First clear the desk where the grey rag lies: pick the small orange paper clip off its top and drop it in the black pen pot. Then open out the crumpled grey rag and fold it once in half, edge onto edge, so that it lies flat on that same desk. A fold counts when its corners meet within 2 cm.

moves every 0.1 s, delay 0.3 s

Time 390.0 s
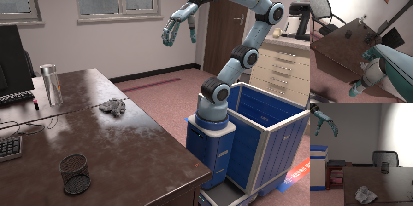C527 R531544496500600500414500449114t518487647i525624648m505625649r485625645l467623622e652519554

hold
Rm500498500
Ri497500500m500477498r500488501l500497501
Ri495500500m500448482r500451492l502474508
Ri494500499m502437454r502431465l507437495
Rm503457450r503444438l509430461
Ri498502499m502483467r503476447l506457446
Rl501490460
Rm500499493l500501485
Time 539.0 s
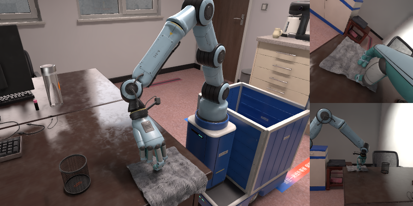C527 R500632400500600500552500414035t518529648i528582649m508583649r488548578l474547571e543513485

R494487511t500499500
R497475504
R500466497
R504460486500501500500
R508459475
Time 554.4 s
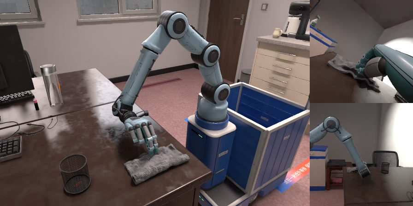C527 R498630412536566435532425442000t518550649i528562649m507560650r488551567l474550561e520526494

R498500511
R499500507
hold
R500499501
hold
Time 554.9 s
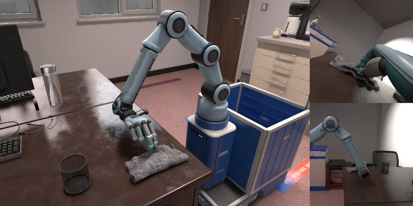C527 R497629416536566435532425442000t518550649i528562649m507560650r488551567l474550561e520526496

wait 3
R500501500500498500500
R499501501500497500500
R499501501500496500500
R499500501500496500500
R500500500t501512495i499498499m500496497r500499502l501499502
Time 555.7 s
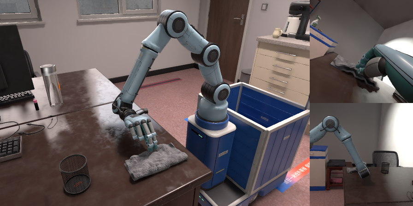C527 R497629417537566435532425442000t518550649i528562649m507560650r488551567l474550561e519526496

Rt500499498i500505500m500505499r501496504l501497504
Rt500490499i500510500m500511499r500498510l501498506
R500500500t499489499i500509500m500511500r500499508
Rl500500503
Rt500496501r500500503l500500502
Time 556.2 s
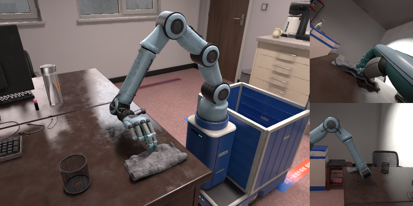C527 R497629417540566437535425443000t519549648i528565649m508564649r488548570l474547564e518527496

Rl500500502
Rl501500502
Rt500501500
R500499500t500500499l501500501
R500498501
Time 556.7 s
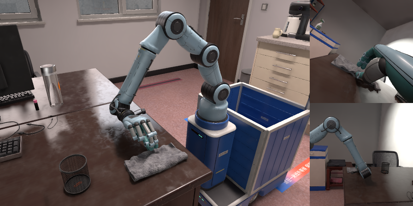C527 R497629417540566437535425443017t518538648i528573649m508573649r488548579l475547570e518527496

R499498502t500499500
R497498506
R494497509
R492493512503500502500
R491489513506500504500
R492482511509500506500
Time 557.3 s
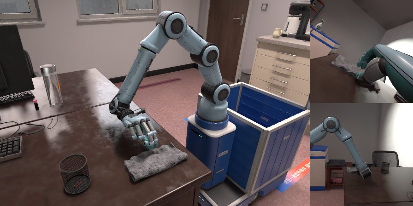C527 R496629419540566437535425443018t518538648i528573649m508573649r488548579l475547570e518527497

R493477507512500508500
R494471501515500509500
R495468497518501510500
R497468490518501511500
R499470484518501512500
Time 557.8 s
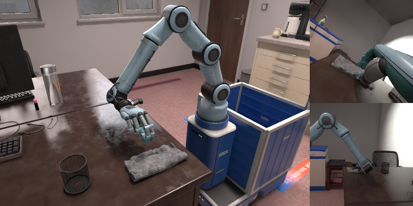C527 R492622423533578447541437434018t518538648i528573649m508573649r488548579l475547570e527519502

R501474475518501512500
R503476468518501511500
R505479462518500511500
R506481459518500511500
R506483459517500511500
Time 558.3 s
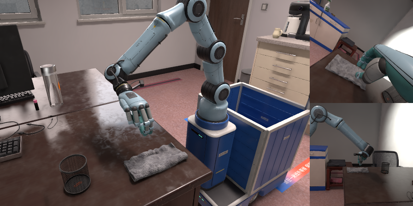C527 R491610416518594471548466419018t518538648i528573649m508573649r488548579l475547570e542509502

R506485461515500510500
R504488469512500508500
R503492478508500506500
R502495488
hold
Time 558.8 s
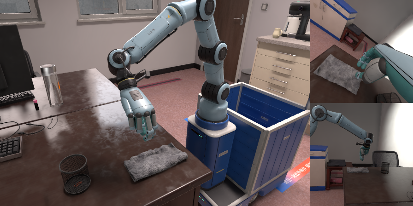C527 R493603400503600496552495414018t518538648i528573649m508573649r488548579l475547570e547509493

hold
R500500500500500500500
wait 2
R506504506499502499500
R512510512497503499500
R521518520495505498500
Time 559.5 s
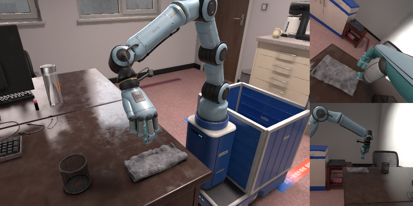C527 R493602397500600499552499414018t518538648i528573649m508573649r488548579l475547570e548509491

R529524526493507496500
R534528532491508495500
R536530535491508495500
R534531533491508496500
R530531528492508496500
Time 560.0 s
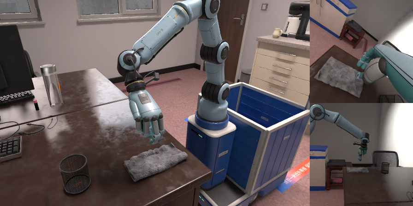C527 R501609404504600493546492411018t518538648i528573649m508573649r488548579l475547570e554505499

R522531522
R515530516
R510527510
R506523507500500500500
R504515507
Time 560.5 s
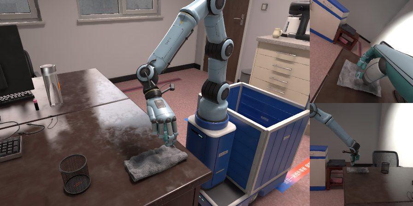C527 R514622416508598480535479409018t518538648i528573649m508573649r488548579l475547570e560504506

R503508508
R504504510
R504503510
R505503510
R504504508
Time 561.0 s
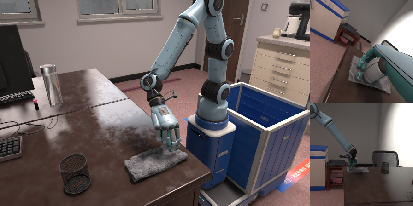C527 R517630420508598480535479409018t518538648i528573649m508573649r488548579l475547570e559505506

R503504506
R501505503
hold
hold
hold
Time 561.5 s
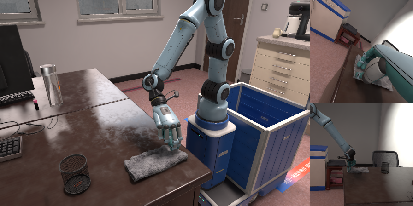C527 R518632423508598480535479409018t518538648i528573649m508573649r488548579l475547570e559505507

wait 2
R500499500
R500492500
R500483500
R498473497
R495467492501500500500
R489465481504500501500
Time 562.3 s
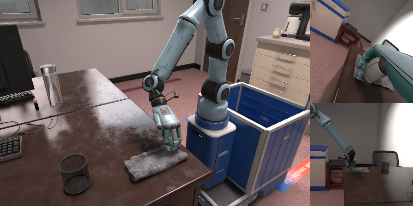C527 R518631423508598480535479409018t518538648i528573649m508573649r488548579l475547570e560504508

R483465471507500503500
R478467463509500503500
R476467460509500504500
R475469460509500504500
R477471463508500504500
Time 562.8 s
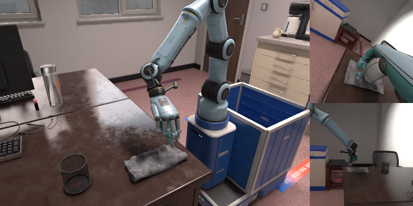C527 R514617417506599486535485408018t518538648i528573649m508573649r488548579l475547570e563502507

R482478470506500503500
R488484479504500502500
R493491488
hold
hold
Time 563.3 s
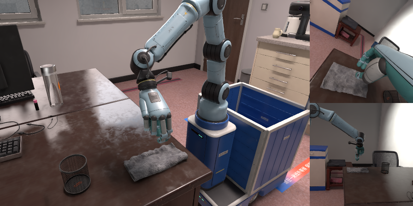C527 R504605401501600498536498407018t518538648i528573649m508573649r488548579l475547570e558504499

R500500500500500500500
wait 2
R496508504500499500500t500498500i500502500m500502500
R491519507500498500500t500495500i500506500m500506500
R484534512500496500500t500494500i500506500m500506500
R481544515500495500500t500496500
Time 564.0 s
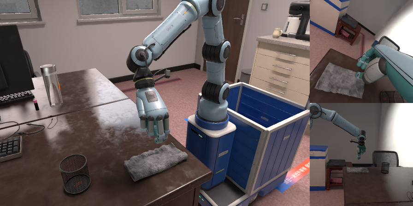C527 R503604400500600500536499407019t518537648i528573649m508574649r488548579l475547570e557504498

R482548514501496500500
R486546511501497500500
R492541506
R497535503
R500526501
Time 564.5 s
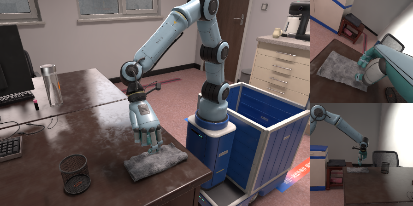C527 R496621405501600500542500409030t518532648i528579649m508580649r488548579l475547570e548509493

R500519500
R500510500
hold
hold
hold
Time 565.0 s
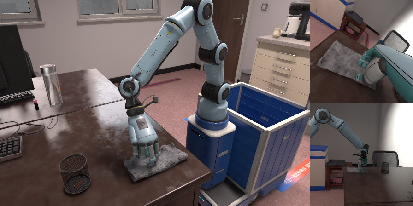C527 R495633406501600501542500409030t518532648i528579649m508580649r488548579l475547570e544513490

R500500500
R500498500
R500491500
R501482501499500500500
R505474503498500500500
R511471507496501499500
R524477515492502497500
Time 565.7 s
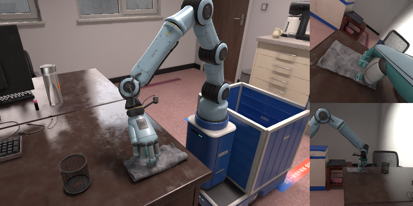C527 R495631406501600500542500409030t518532648i528579649m508580649r488548579l475547570e545512491

R536485524487503494500
R544493529484504493500
R544498529484505493500
R536506525488504494500
R526513519492502496500
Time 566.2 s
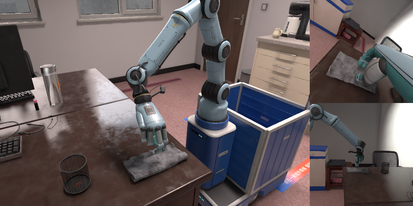C527 R506622412505599486539485409030t518532648i528579649m508580649r488548579l475547570e555505502

R515518513
R509518509e493501496
R505516508
R504513508
R504509508
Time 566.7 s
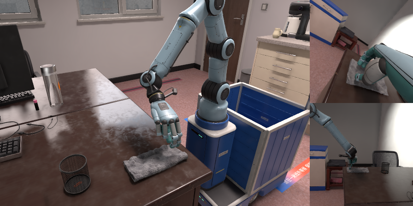C527 R518627420510596474534472410030t518532648i528579649m508580649r488548579l475547570e559504507

R503508507
R502506505
R502505503
R501503501
hold
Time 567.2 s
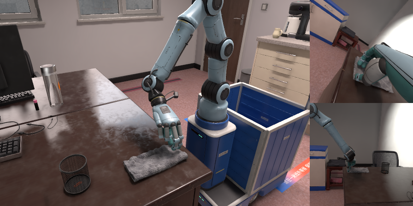C527 R519631423510596474534472410030t518532648i528579649m508580649r488548579l475547570e558504507

R500501500
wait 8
Rt501499500
hold
R500499500
R500490500
R499479499t500498500i500501500m500501500
R497467496t500499500
R493461491502500500500t500498500i500502500m500502500
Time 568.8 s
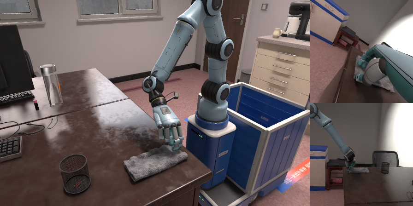C527 R519632423510596474535472410030t518532648i528579649m508580649r488548579l475547570e558504507

R486457481505499502500t500495500i500505500m500505500
R478455471509498504500t500498500i500502500m500502500
R471455463511497505500t500496500i500504500m500504500
R468455460512497505500t500498500i500502500m500502500
R468457460511497505500t500495500i500505500m500505500
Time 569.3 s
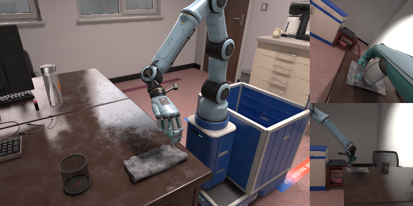C527 R516617419509597478535476410038t518528648i528583649m508583649r488548579l475547570e563501510

R470459462511497505500t500499500i500502500m500502500
R476468469509497504500t500496500i500504500m500504500
R483477478506498503500t500494500i500506500m500506500
R491487488t500491500i500508500m500508500
R496494495501500501500
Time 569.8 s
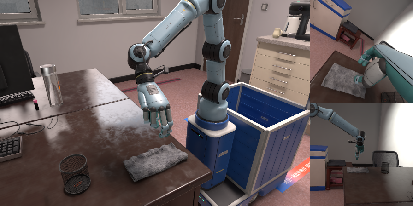C527 R502598403502600496541495409046t518524648i528588649m508588649r488548579l475547570e557503500

R499499499
hold
hold
hold
hold
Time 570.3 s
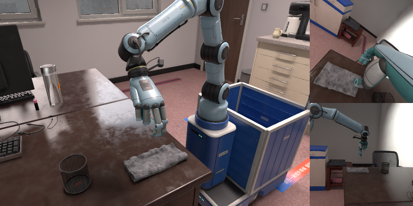C527 R499593399500600500542500409063t518515648i528596649m508596649r488548579l475547570e556504498

hold
hold
hold
hold
hold
